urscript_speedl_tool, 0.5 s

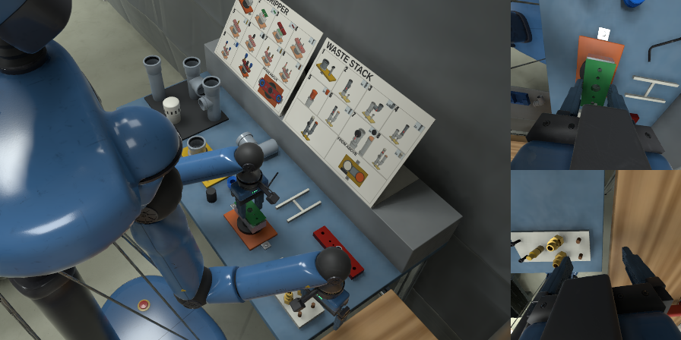R 163 1111 479, 0 100 0, 69 0 -72, 94. L -18 1112 785, 0 100 0, 83 0 56, 48. Base. Camera 1204, 0 77 64, 100 0 0

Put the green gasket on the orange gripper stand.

speedl(in_tool([0.000, 0.000, 0.000, 0.00, 0.00, 0.00]), a=5) # right
rq_move(0) # right
speedl(in_tool([-0.001, 0.000, 0.016, 0.00, 0.00, 0.00]), a=5) # left
rq_move(142) # left
set_base([0.000, 0.000, 0.000])
